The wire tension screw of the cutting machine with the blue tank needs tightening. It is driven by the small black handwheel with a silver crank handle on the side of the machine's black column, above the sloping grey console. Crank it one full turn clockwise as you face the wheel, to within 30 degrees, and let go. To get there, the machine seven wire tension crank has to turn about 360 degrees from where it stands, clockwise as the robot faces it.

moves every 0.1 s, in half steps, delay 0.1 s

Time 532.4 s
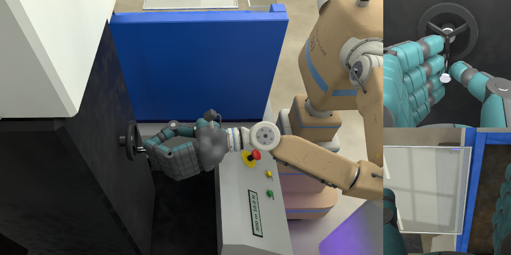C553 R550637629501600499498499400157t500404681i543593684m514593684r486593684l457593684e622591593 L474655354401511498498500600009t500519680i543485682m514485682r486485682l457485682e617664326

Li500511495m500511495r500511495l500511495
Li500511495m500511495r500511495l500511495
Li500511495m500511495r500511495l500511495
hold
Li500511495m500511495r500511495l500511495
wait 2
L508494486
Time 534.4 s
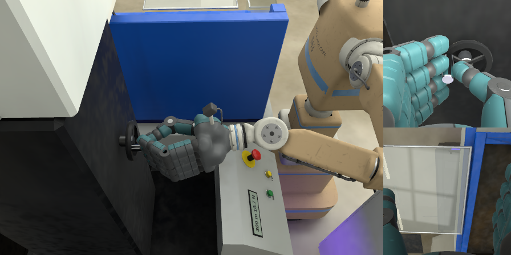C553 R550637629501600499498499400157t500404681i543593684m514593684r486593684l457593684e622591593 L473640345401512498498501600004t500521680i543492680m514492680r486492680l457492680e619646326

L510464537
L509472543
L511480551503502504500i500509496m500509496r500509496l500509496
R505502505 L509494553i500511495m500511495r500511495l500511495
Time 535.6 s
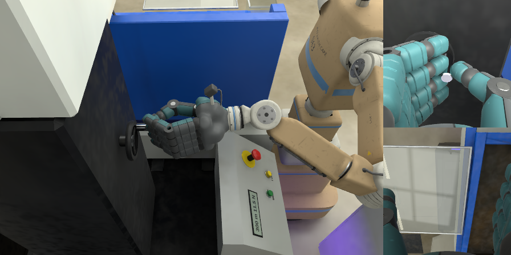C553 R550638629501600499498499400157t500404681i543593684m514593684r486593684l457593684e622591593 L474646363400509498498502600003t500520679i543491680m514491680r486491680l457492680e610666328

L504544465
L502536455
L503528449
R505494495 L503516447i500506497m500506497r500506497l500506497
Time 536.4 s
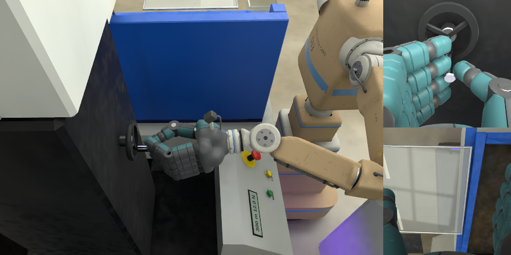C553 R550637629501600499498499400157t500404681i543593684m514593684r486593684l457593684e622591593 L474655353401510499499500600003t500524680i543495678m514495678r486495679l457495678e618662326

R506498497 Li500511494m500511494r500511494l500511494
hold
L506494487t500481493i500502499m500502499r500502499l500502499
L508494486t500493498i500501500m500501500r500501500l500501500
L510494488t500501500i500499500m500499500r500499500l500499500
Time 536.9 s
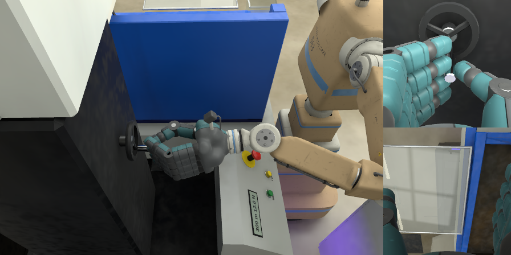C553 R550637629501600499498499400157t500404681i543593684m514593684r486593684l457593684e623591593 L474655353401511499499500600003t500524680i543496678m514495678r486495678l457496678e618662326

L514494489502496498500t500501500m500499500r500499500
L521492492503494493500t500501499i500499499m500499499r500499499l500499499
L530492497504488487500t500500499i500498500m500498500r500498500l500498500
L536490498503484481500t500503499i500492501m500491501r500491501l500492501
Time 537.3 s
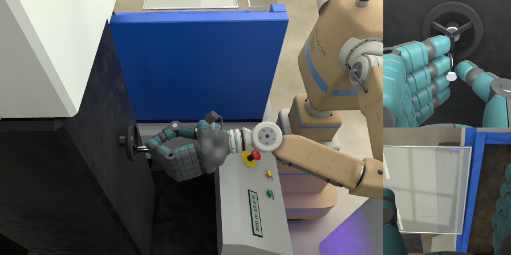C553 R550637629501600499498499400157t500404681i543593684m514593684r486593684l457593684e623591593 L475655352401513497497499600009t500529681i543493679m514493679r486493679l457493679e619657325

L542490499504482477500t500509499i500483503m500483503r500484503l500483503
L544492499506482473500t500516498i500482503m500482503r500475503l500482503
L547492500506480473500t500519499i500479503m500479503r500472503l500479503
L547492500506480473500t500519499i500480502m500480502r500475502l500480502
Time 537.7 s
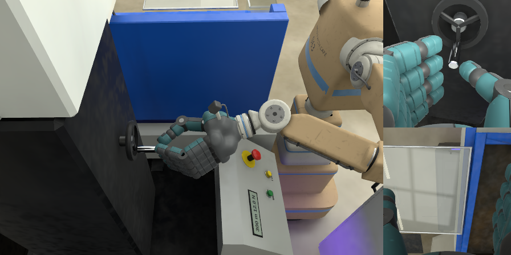C553 R551637629501600499498499400157t500404681i543593684m514593684r486593684l457593684e622591593 L483654352406529485483498599030t500535680i543479681m514479681r486479681l457479681e620644326

L544492499506480473500t500513500i500479501m500479501r500479501l500479501
L540492499506482473500t500506501
L533494503506484475500
L525496502505486479500
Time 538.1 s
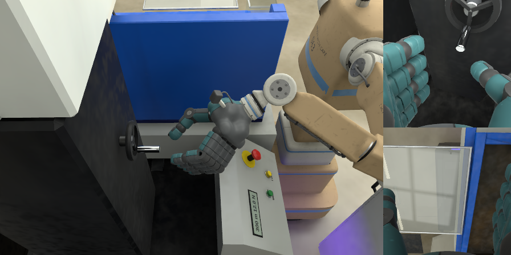C553 R550637629501600499498499400157t500404681i543593684m514593684r486593684l457593684e622591593 L492653352417549473468498595069t500551680i543456683m514456683r486456683l457456683e613647327

L514498502502492487500
hold
L506498499
hold
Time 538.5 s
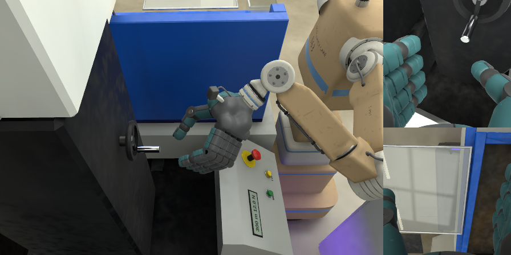C553 R550637629501600499498499400157t500404681i543593684m514593684r486593684l457593684e622591593 L495653352424557469462500593073t500551681i543453683m514453683r486453683l457453683e604655329

hold
hold
hold
hold
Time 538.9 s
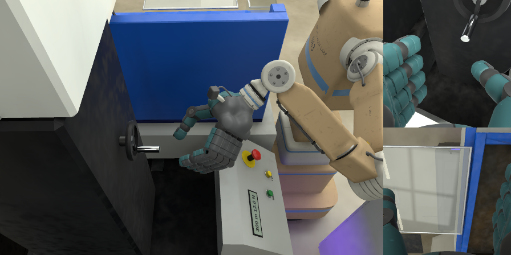C553 R550637629501600499498499400157t500404681i543593684m514593684r486593684l457593684e622591593 L495653352424557469462500593073t500551681i543453683m514453683r486453683l457453683e604655329

hold
hold
hold
hold
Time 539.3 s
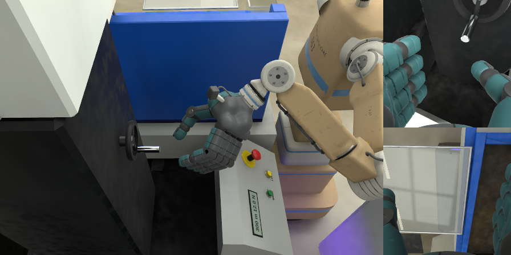C553 R550637629501600499498499400157t500404681i543593684m514593684r486593684l457593684e622591593 L495653352424557469462500593073t500551681i543453683m514453683r486453683l457453683e604655329

hold
hold
hold
hold
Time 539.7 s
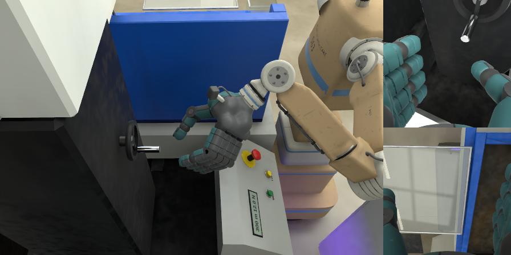C553 R550637629501600499498499400157t500404681i543593684m514593684r486593684l457593684e622591593 L495653352424557469462500593073t500551681i543453683m514453683r486453683l457453683e604655329

done
